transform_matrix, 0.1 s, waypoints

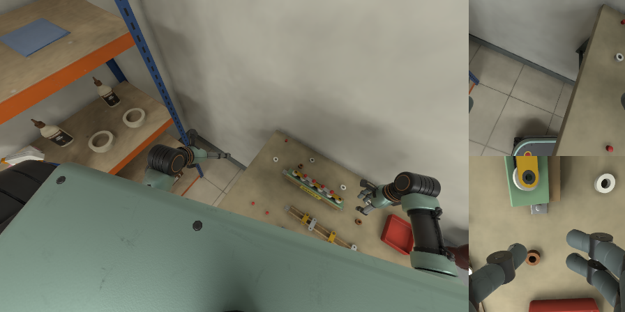R 408 -429 973, 1 1 -100, 94 -34 1, 34, tips 0 -26 146, 12 25 147, -12 25 147. L 393 204 1095, 60 -17 -78, -2 -98 20, 126, tips 0 75 145, 12 -74 147, -12 -74 147. Base. Camera 112 17 1687, 44 13 -89, 29 -96 0
right matrix: 0.338 0.941 0.009 0.408 0.941 -0.338 0.006 -0.429 0.009 0.007 -1.000 0.973; gripper: 0.034; thumb: 0.000 -0.026 0.146; index: 0.012 0.025 0.147; middle: -0.012 0.025 0.147
left matrix: 0.800 -0.018 0.600 0.393 0.105 -0.980 -0.170 0.204 0.591 0.199 -0.782 1.095; gripper: 0.126; thumb: 0.000 0.075 0.145; index: 0.012 -0.074 0.147; middle: -0.012 -0.074 0.147
base: 0.000 0.000 0.000

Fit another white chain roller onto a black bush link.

right matrix: 0.336 0.941 0.032 0.486 0.942 -0.336 -0.004 -0.415 0.007 0.031 -0.999 0.966; gripper: 0.033; thumb: 0.000 -0.025 0.146; middle: -0.012 0.024 0.147
left matrix: 0.802 -0.021 0.597 0.393 0.101 -0.980 -0.170 0.204 0.589 0.196 -0.784 1.095
